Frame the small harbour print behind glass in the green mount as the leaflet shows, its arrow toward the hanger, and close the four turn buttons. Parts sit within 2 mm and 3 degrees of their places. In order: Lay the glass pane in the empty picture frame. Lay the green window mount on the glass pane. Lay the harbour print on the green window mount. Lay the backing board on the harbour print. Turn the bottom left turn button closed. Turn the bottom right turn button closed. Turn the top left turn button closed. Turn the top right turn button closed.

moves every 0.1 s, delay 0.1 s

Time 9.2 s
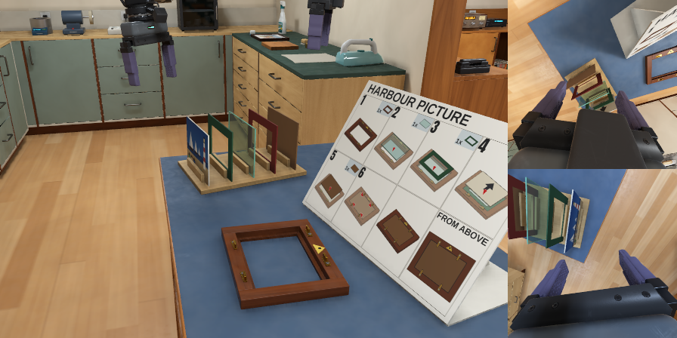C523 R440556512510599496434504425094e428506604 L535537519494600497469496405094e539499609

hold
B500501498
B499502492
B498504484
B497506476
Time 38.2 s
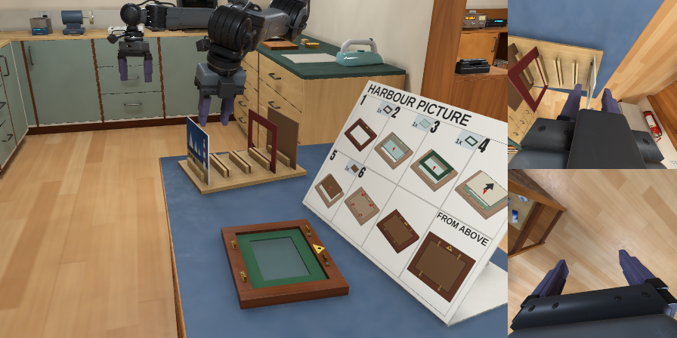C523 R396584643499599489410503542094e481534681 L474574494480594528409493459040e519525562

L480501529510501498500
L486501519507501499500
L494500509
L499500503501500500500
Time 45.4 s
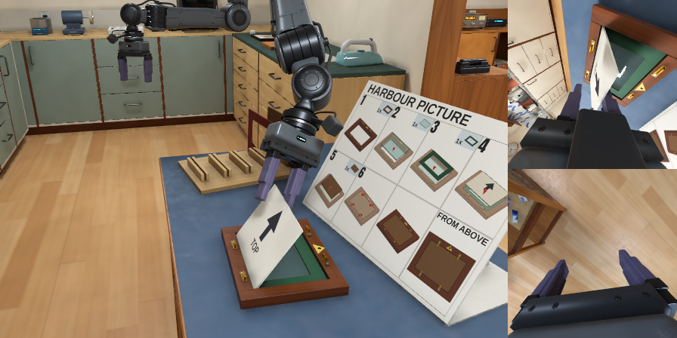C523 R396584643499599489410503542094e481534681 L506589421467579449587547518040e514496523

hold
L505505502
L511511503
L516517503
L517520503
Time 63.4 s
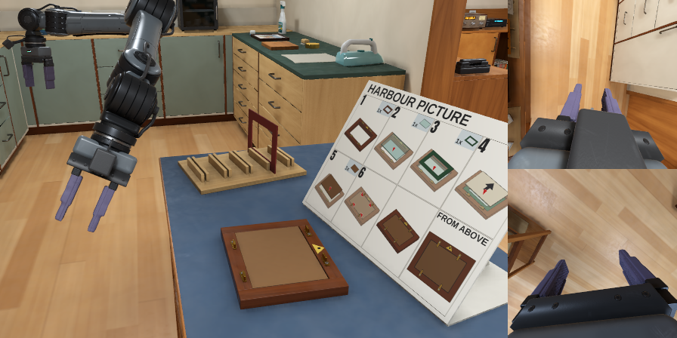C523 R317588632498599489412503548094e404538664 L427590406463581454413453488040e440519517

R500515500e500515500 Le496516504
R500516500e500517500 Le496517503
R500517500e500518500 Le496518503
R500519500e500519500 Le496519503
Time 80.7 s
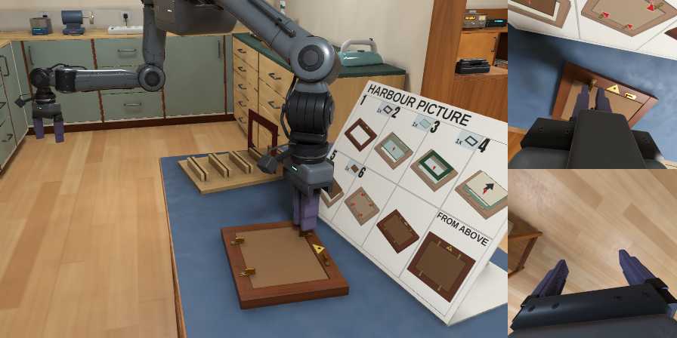C523 R317634632498599489412504548094e404585664 L522605433500600500546500411016e476497479

L504497488500461500500
L505499487500460500500
L505500487500460500500
L504500487500460500500
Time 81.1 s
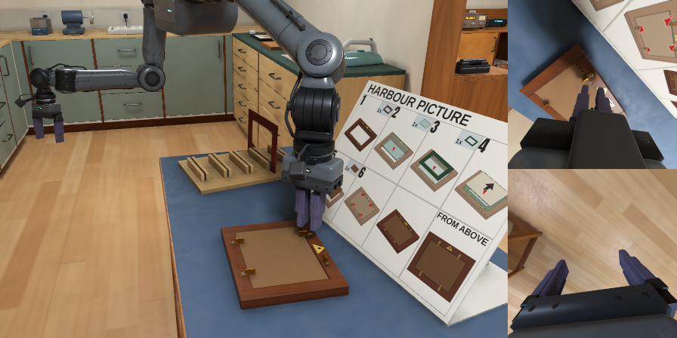C523 R317634632498599489412504548094e404585664 L524603428500600500588500452016e483494480

L504500487500460500500
L504500489500466500500
L503500492500475500500
L502500496499486499500
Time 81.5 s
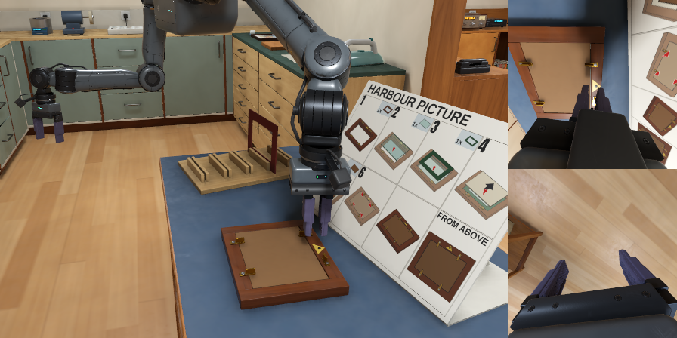C523 R317634632498599489412504548094e404585664 L525603423500600500600500503016e491495482

hold
L500500500500500500500
hold
hold
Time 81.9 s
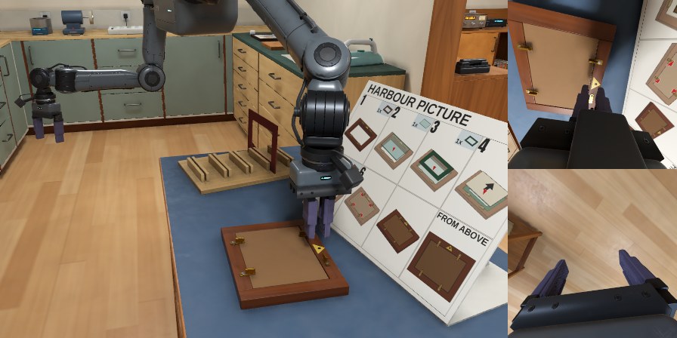C523 R317634632498599489412503548094e404585664 L526603422500600500598500520016e492495482

hold
R500502500 L499499500
R500507500e500506500 L500499500e498501500
R500512500e500512500 Le497503500
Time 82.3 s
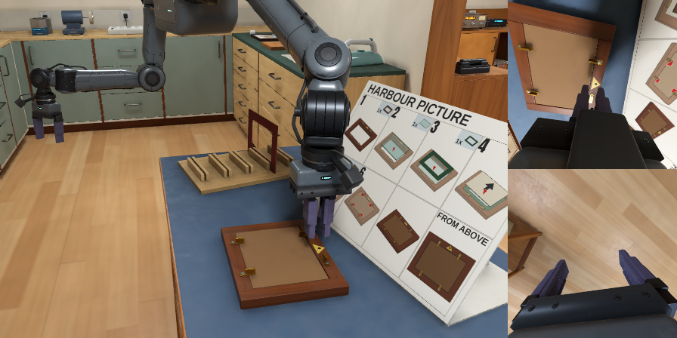C523 R317635632498599489412503548094e404585664 L526603422500600500598500520016e492495482

R500514500e500516500 Le496505500
R500515500e500517500 Le496506500
R500517500e500518500 Le496507500
R500516500e500517500 Le496507500
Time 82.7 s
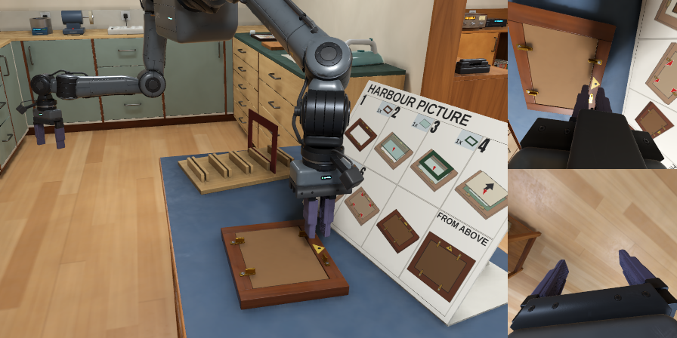C523 R317641632498599489412504548094e404591664 L526603422500600500598500520016e490497482

R500514500e500514500 L500500500e497506501
R500511500e500511500 L500501500e498505501
R500507500e500507500 Le499504500
hold
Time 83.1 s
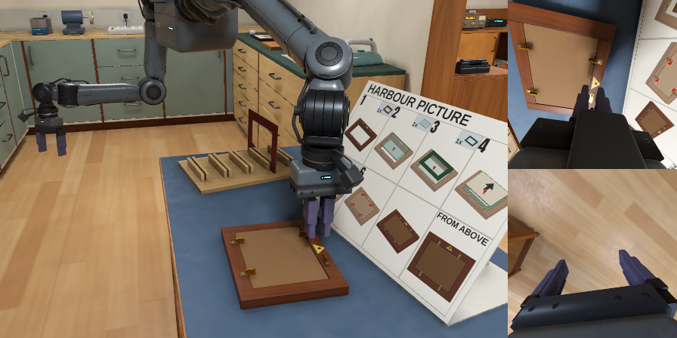C523 R317647632498599489412504548094e404597664 L526603422500600500598500520016e489500482

R500501500
hold
hold
L500501498
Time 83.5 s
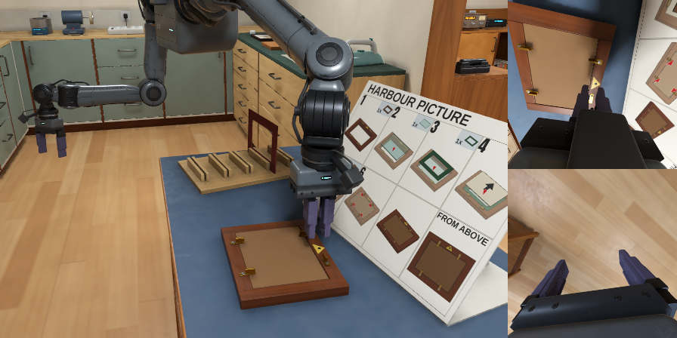C523 R317648632498599489412503548094e404598664 L526603422500600500598500520016e489500482

L504503488
L507505480
L507508482
L505509488
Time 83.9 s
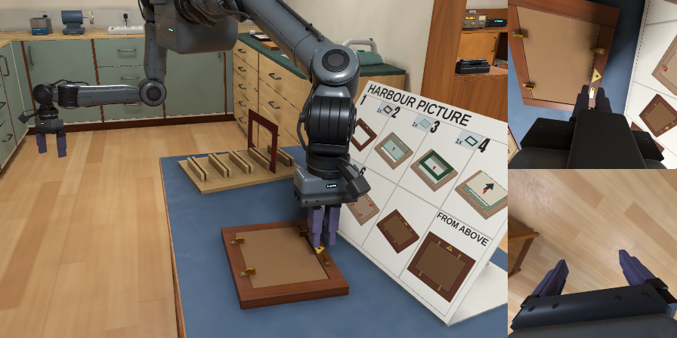C523 R317648632498599489412504548094e404598664 L528605416500600500598500520016e494505483

L502512494
L501513498
L501509499
L500503499
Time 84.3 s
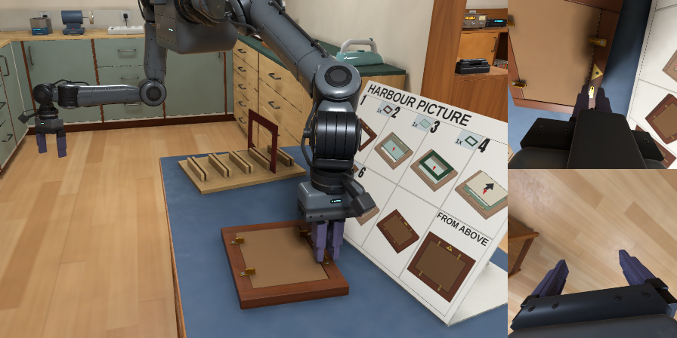C523 R317648632498599489412503548094e404598664 L529610414500600500598500520016e498512484

hold
hold
L500500500500500500484
hold
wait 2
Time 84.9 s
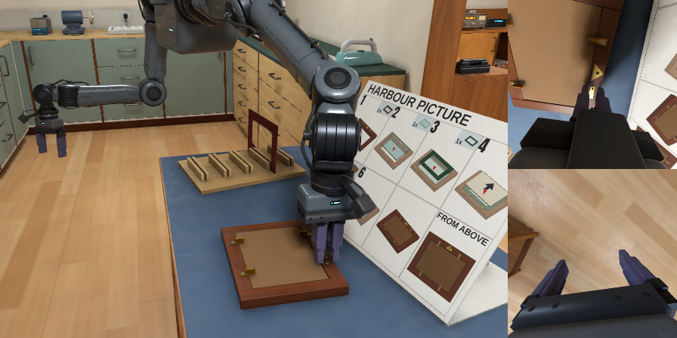C523 R317648632498599489412503548094e404598664 L529610413500600500598500520016e498513484

hold
hold
L499500500500489500500
L497500499500470500500
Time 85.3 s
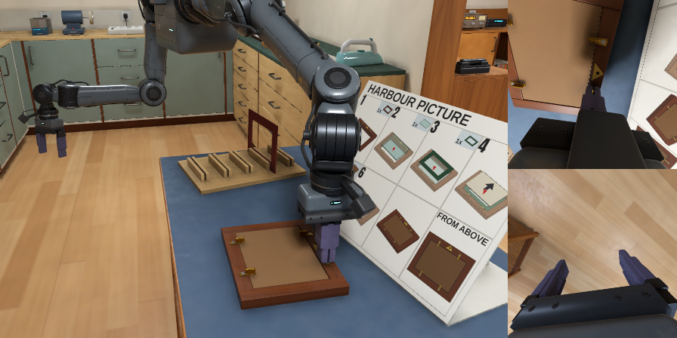C523 R317648632498599489412503548094e404598664 L529610413500600500597500522002e498513484

L496500498500455500500
L496500497500448500500
L497500496500446500500
L497500495500445500500
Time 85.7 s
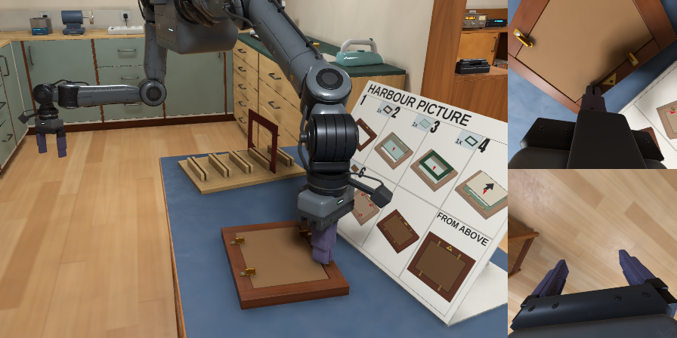C523 R317648632498599489412503548094e404598664 L527610413500600500568500573002e498510484

L498500495500447500500
L499500495499451500500
L500500496499464499514
L500500498500484500500
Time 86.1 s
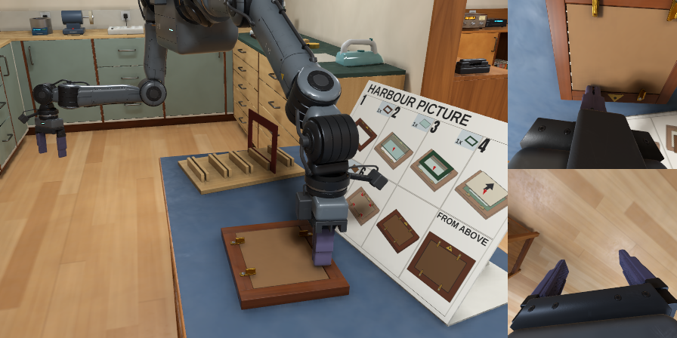C523 R317648632498599489412504548094e404598664 L527610410500600500486500599002e499510484

L500500500500496500500
L500500500500500500500
hold
hold
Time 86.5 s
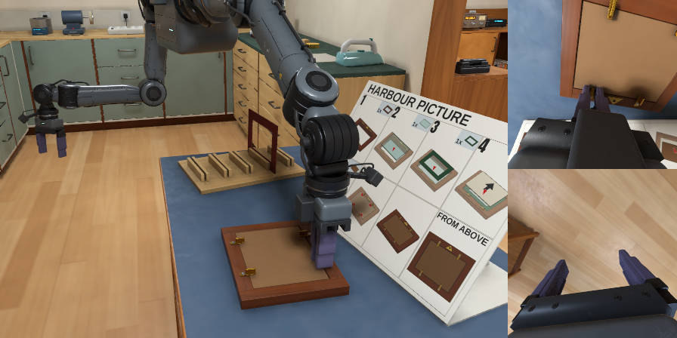C523 R317648632498599489412503548094e404598664 L527610410500600500478500598016e499511484

hold
hold
L499492500
L498482500499500499540
L498473501495500498540
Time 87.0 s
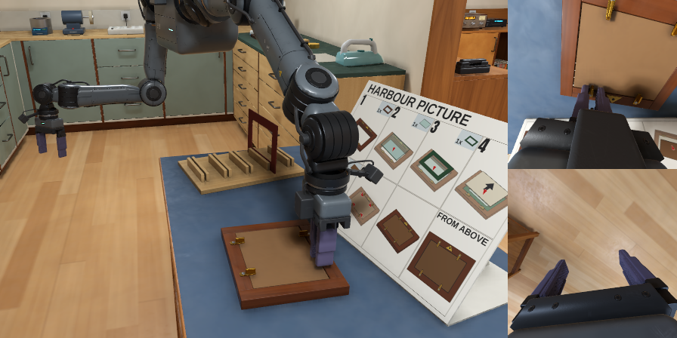C523 R317648632498599489412503548094e404598664 L526608410500600500479500598016e499510484

L500467503491500497540e491448507
L499464508488500495540e482443508
L497465513487500495535e473445510
L494465514487500496500e467452511
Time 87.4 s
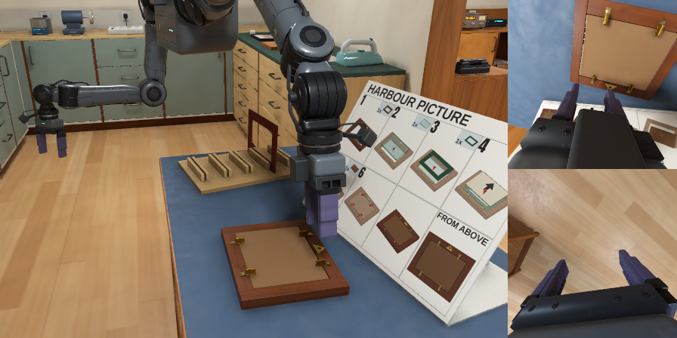C523 R317648632498599489412504548094e404598664 L526593412506599484479517596056e494488487

L494466515488500495500e463460511
L495471513490500496500e467472509
L496479509493500497500e477481508
L498489505496500498500e489490505
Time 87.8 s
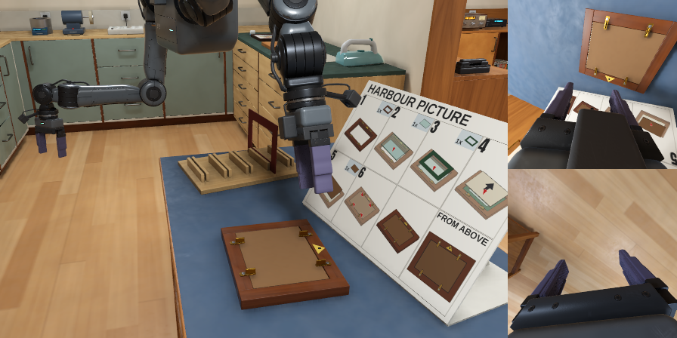C523 R317648632498599489412503548094e404598664 L523579418513594467481535592070e479470492

Le497497502
L500500500
hold
hold
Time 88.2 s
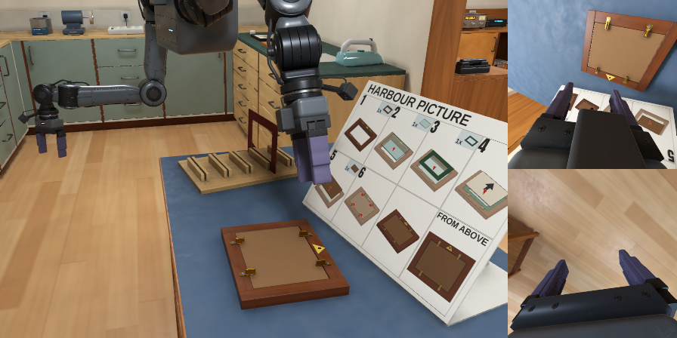C523 R317648632498599489412504548094e404598664 L523577419514593465481537591070e476467493

hold
hold
hold
hold
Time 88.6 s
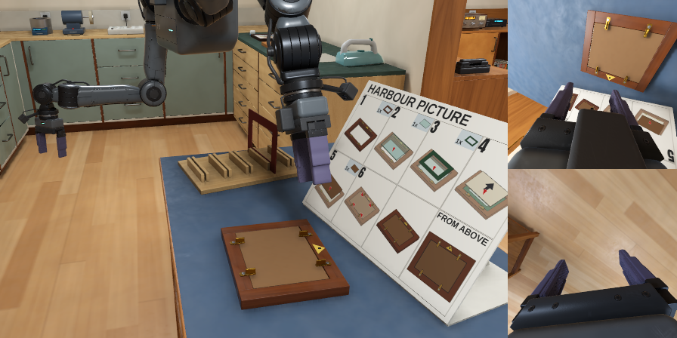C523 R317648632498599489412504548094e404598664 L523577419514593465481537591070e476467493

hold
hold
hold
hold
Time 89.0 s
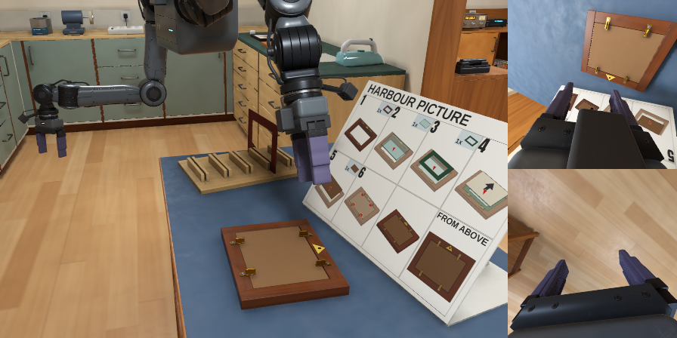C523 R317648632498599489412504548094e404598664 L523577419514593465481537591070e476467493

done
